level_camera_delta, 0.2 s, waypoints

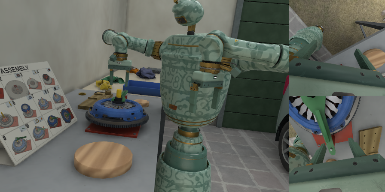R -111 215 1151, 0 100 0, -100 0 10, 66. L 221 196 751, 0 100 -1, -79 -1 -62, 110. Base. Camera 386, 2 23 97, 100 -9 0

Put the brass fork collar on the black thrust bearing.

R467507545500500500502 L500500500500500500500 B500500500
